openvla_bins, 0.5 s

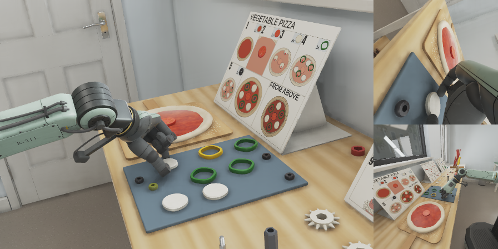R -38 89 891, 65 69 33, -6 -39 92, 24, tips 23 26 129, 23 85 131, 8 53 81, -13 50 72. Base. Camera 1299, -12 -91 -39

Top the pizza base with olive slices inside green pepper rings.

123 104 132 128 131 129 19 128 128 128 128 128 128 128 128 128 128 129 127 128 128 128
